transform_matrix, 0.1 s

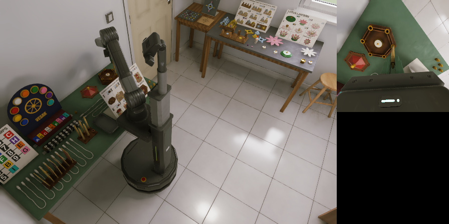R 568 -310 207, 0 0 -100, -66 -75 0, 11. Base. Camera -686 750 1469, 33 -53 -78, -84 -54 1
matrix: 0.753 -0.658 0.001 0.568 -0.658 -0.753 -0.001 -0.310 0.001 0.000 -1.000 0.207; gripper: 0.011
base: 0.000 0.000 0.000

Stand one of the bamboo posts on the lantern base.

matrix: 0.753 -0.658 0.001 0.568 -0.658 -0.753 0.000 -0.310 0.001 -0.001 -1.000 0.202; gripper: 0.000
